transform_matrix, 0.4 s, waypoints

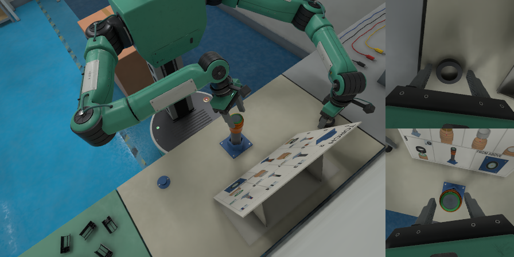R 575 -11 199, 30 15 -94, 43 -90 -1, 61. L 702 340 15, -1 0 -100, 14 -99 0, 75. Base. Camera 946 -290 868, -52 17 -84, 51 85 -15
right matrix: 0.851 0.428 0.304 0.575 0.400 -0.904 0.153 -0.011 0.340 -0.009 -0.940 0.199; gripper: 0.061
left matrix: 0.990 0.138 -0.008 0.702 0.138 -0.990 -0.005 0.340 -0.008 0.004 -1.000 0.015; gripper: 0.075
base: 0.000 0.000 0.000

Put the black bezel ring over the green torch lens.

left matrix: 0.990 0.138 -0.007 0.702 0.138 -0.990 -0.004 0.340 -0.008 0.003 -1.000 0.015; gripper: 0.049
